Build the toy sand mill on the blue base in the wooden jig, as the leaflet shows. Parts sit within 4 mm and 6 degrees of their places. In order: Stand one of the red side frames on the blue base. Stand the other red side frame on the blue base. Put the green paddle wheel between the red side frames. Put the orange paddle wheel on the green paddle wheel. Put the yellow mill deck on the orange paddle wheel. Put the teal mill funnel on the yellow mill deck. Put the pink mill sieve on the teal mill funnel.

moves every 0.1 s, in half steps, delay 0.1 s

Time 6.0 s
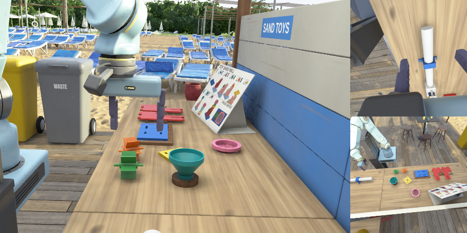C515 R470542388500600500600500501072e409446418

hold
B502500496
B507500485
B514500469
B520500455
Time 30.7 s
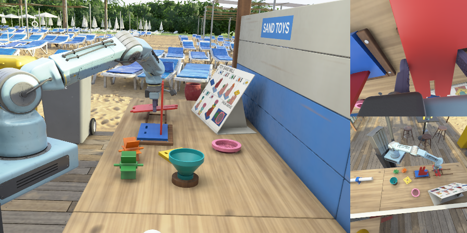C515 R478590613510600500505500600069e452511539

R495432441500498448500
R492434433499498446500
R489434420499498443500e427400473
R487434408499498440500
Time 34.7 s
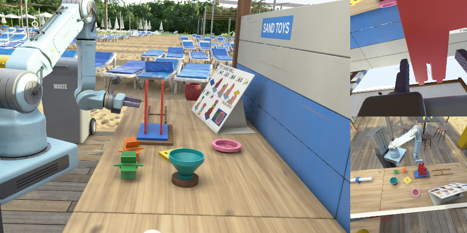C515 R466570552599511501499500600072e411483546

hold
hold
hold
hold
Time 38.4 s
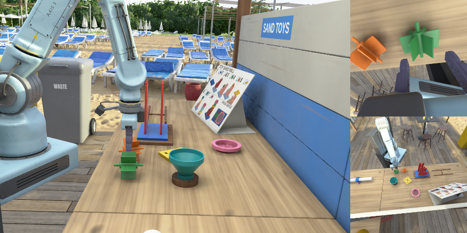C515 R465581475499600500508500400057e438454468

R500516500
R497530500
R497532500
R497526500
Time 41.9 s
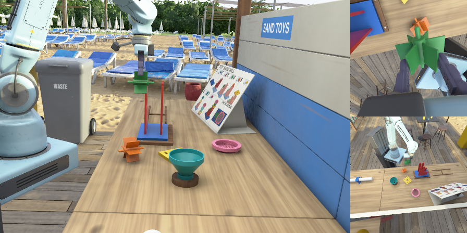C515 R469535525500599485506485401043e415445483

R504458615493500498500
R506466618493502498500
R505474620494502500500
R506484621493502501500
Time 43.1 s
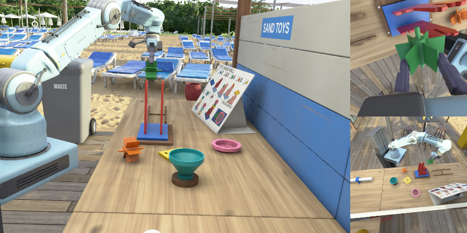C515 R475539593500594465502465406043e434486538

R522602486490502498500e528540508
R517584477493500498500
R509560479497500500500
R501536486
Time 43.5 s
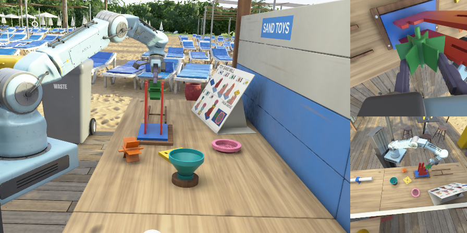C515 R479559591501591460501460409043e440497541

R500516494
R502502499
hold
hold
R499512490
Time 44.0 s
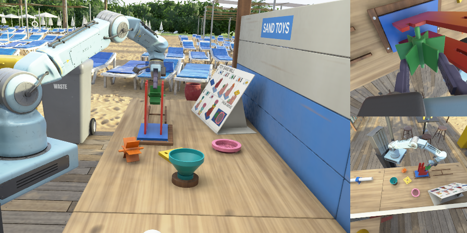C515 R479562590501591460501459409043e441497541

R499534477
R500542479
R499538490
R502528499
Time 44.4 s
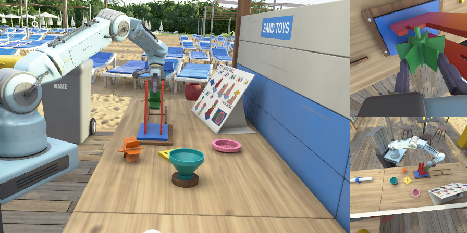C515 R479568586501591459501459409043e442496539

R500522500
R500520500
R500524500
R500526500
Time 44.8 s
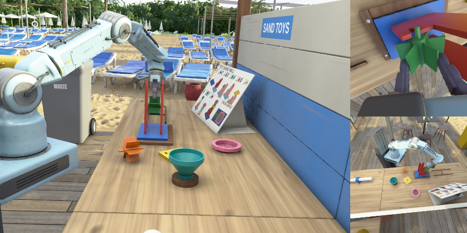C515 R479574586501591459501459409043e443498539

R500528500
R500522500
R500512500
hold
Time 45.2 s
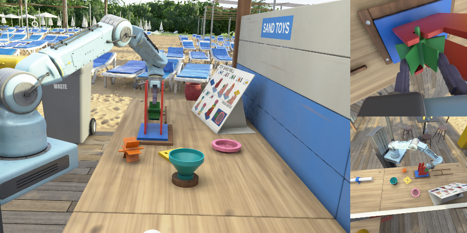C515 R479579586501591459501459409043e444500540

hold
R500500500500500500510
hold
hold
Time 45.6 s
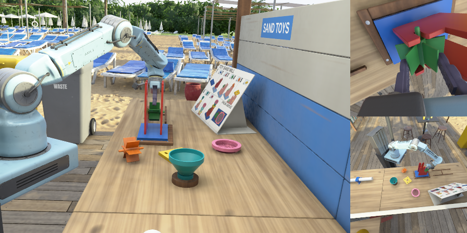C515 R479580586501591459501459409047e444501540

hold
R501498502
R500494506
R499486511
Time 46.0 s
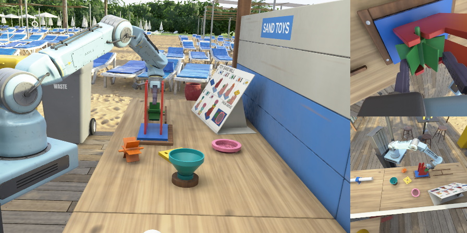C515 R479579586501591459501459409053e444501540

R500468516
R500450516500498500500
R498426510503496500500e491472489
R496408501506494500500e492452478
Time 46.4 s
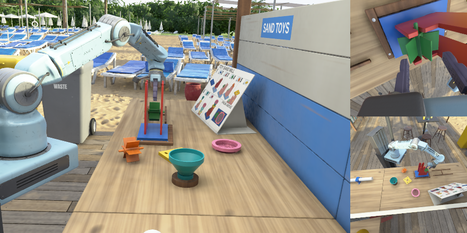C515 R479571589501591460502460409053e442500542

R497392490507492502500
R492388478508492503504
R486394456510490502500
R484408435510488502500
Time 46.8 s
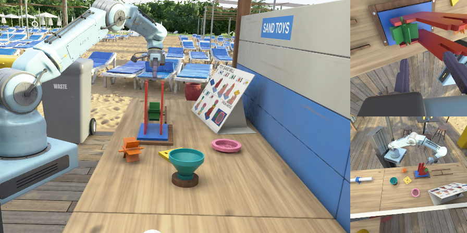C515 R477548586502594465508465407057e439487535

R480434415511490504500
R479464405511490504500
R477490393510490502500
R475512387507490502500e475434403
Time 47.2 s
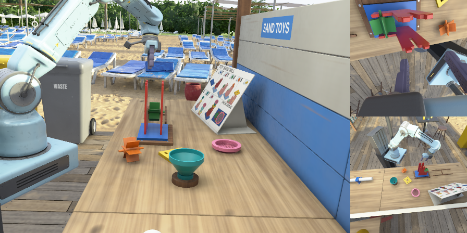C515 R473536567503596474516474405057e434466515

R478530388507492502500
R479542392508492503500
R478552395508490503500
R481558398508490503500
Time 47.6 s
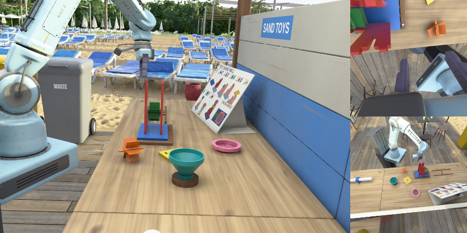C515 R468543543503598480523480405057e428453496

R484566401508490503500
R483570404510490502500
R484576411510490502500
R487582417513488502500
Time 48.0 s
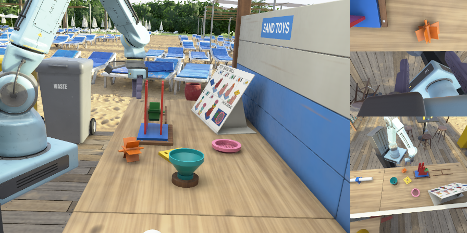C515 R464558521502599488531488406057e424449486

R491582431514486504500
R494578444514484504500e554522477
R495566467511488501500e553526489
R498552486506494500500
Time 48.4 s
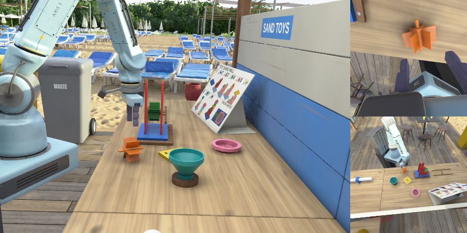C515 R461576507500600498541498409057e433452481

R500530497503496500500
hold
hold
hold
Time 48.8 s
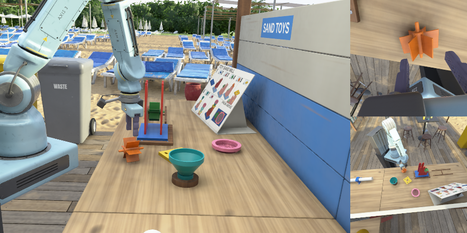C515 R461581507500600500543500410057e439456481

R500516500
R497530500497500500500
R497532500
R497528500
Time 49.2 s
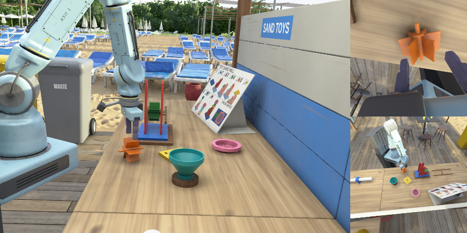C515 R461585507500600499543499410057e441457484

R499526498
R500522500
R500514500
hold
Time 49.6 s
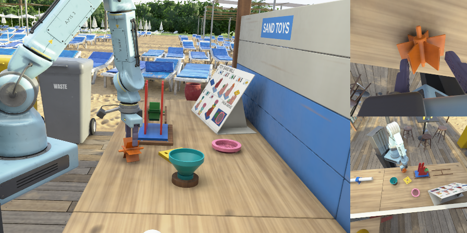C515 R461590506500600499543499410057e444461489

hold
R500498500500500500460
R500498500500500500460
R500500500500500500460
R500500500500500500460
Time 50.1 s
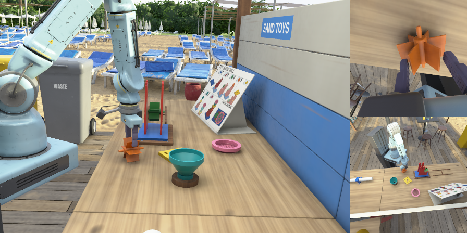C515 R461590506500600499543499410050e445461490

R500500500500500500490
R500500500500500500490
R500500500500500500490
hold
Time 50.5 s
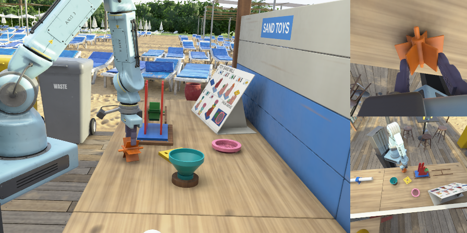C515 R461590506500600499543499410043e445461490

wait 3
R501478502
R502454506
R505436522500504500500
R513426539500508500500
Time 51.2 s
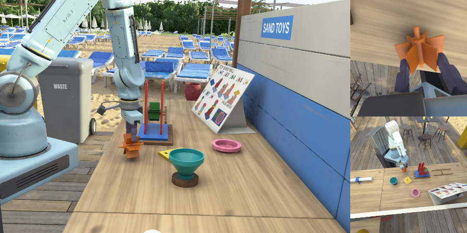C515 R461585507500600499543499410043e442458486

R517412557500510500500
R518402564501512502500
R519398571501514502500
R520398572500514500500
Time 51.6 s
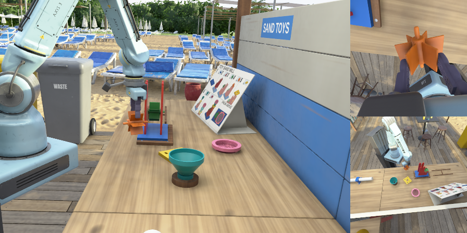C515 R464567518500600499536499407043e431451481

R518400574500514500500
R518400574502514499500e482494507
R520404575502516499500
R522408581500518500500
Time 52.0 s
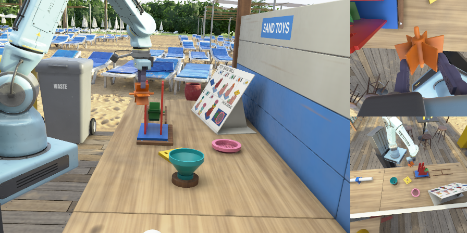C515 R468544534501600499526499403043e424448483

R523418591500518500500
R524432595500520500500
R525462597502522499500
R525496591502520499500
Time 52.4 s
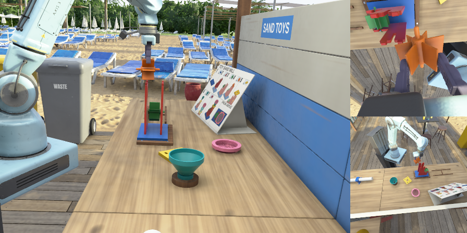C515 R473526553500600499512499401043e427451490

R519526563500514500500
R510538531
R505526509502502499500
R501510502
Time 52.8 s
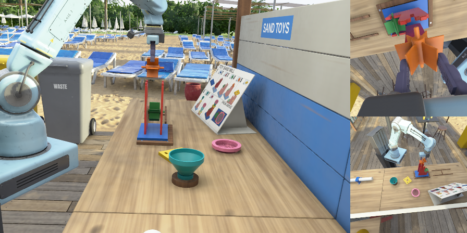C515 R477528567500600499502499400043e433458501

hold
hold
R510508499
R517518499
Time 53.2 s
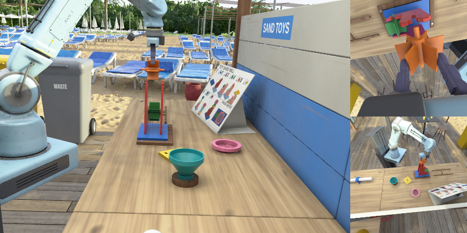C515 R477530567501600500501500400043e433458501

R514530498
R504538499e518512500
R500542500e517512501
R502540499
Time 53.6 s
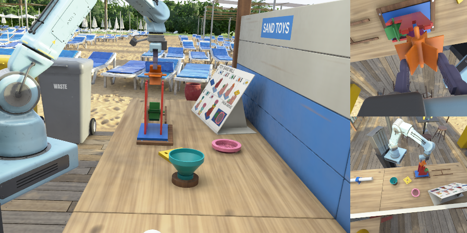C515 R479536567501600500501500400043e437460501

R500530500
R500522500
R500522500
R497528500
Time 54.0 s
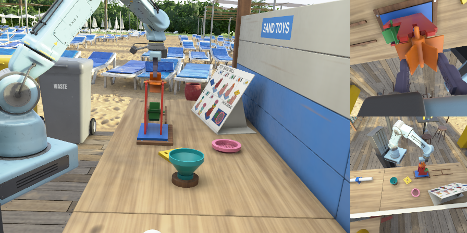C515 R480543566501600500501500400043e439462502

R497542500
R500554500
R502552499
R502540499
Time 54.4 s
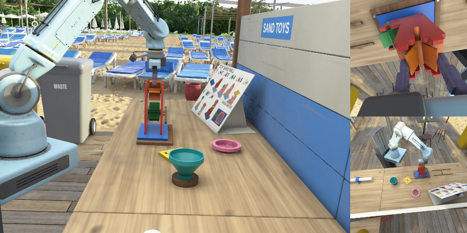C515 R479552566501600500501500400043e441464504

R500522500
hold
hold
hold
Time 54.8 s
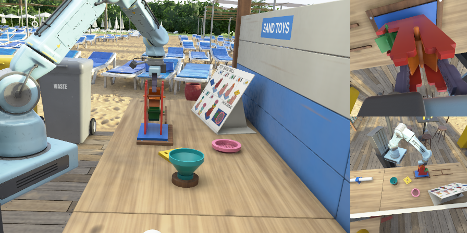C515 R479557566501600500501500400043e442466505

R500504500500500500510
hold
hold
hold
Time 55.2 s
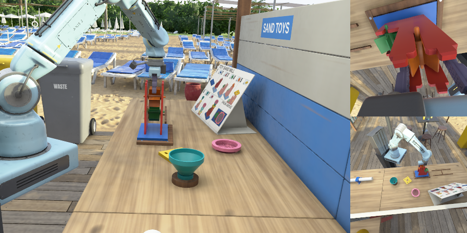C515 R479557566501600499501499400053e443466506

R501496502
R501490504
R500476503
R499462498500498500500
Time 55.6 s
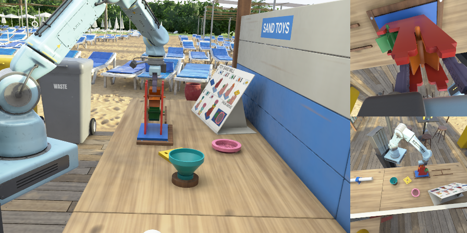C515 R480556567501600500501500400053e442466506

R500452479500494500500
R502448451500484500500
R509458421500476500494
R519478399500472500500e490468427
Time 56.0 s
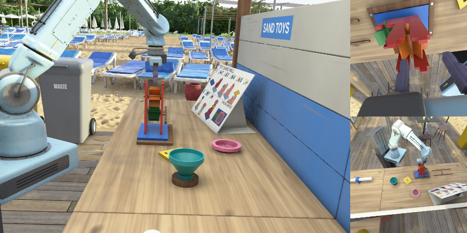C515 R480545560501600500510500400053e439461500

R530508393498472501500
R538540397498474501500
R541566407500478500500
R543580415500480500500
